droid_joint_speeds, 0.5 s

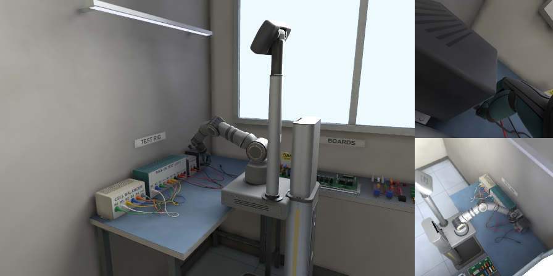R joints -1 63 -36 70 -3 49 93, 532 -278 49, 9 3 -100, -27 -96 -5, 1, tips 9 31 104, 20 45 106, 4 45 106. Torso joints 577. Base. Camera -371 1205 625, 50 -84 -22, -86 -51 -2

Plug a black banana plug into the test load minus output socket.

[-0.01, -0.02, -0.01, 0.04, 0.00, -0.02, 0.00, 1.00, 0.000, 0.000, 0.000, 0.000, 0.000, 0.000, 0.000, 0.000, 0.000, 0.000, 0.001, 0.000, 0.001]
